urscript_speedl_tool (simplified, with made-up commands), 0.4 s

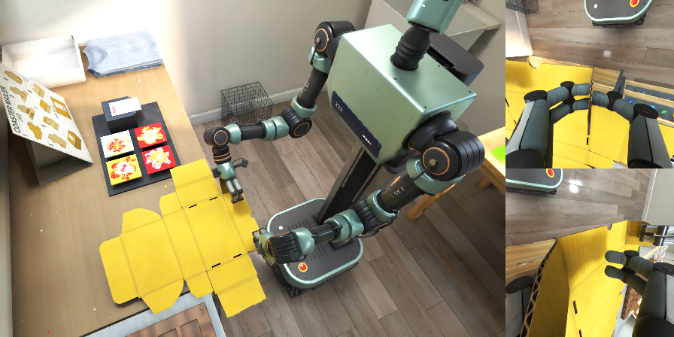R 6 977 550, 29 77 -57, 34 -64 -69, 40, tips 0 -30 130, 12 28 131, -12 28 131. L 100 993 388, -18 92 36, 39 40 -83, 0, tips 0 10 129, 12 -5 130, -12 -5 130. Base. Camera 1028, 6 82 58, 100 -7 0

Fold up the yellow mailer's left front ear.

right: speedl(in_tool([-0.007, -0.006, 0.057, 0.00, 0.00, 0.00]), a=5)
right: rq_move(177)
right: set_thumb([0.000, 0.000, 0.000])
right: set_index([0.000, 0.000, 0.000])
right: set_middle([0.000, 0.000, 0.000])
left: speedl(in_tool([-0.001, 0.001, 0.000, 0.00, 0.00, 0.00]), a=5)
left: rq_move(255)
left: set_thumb([0.000, 0.000, 0.000])
left: set_index([0.000, 0.000, 0.000])
left: set_middle([0.000, 0.000, 0.000])
set_base([0.000, 0.000, 0.000])
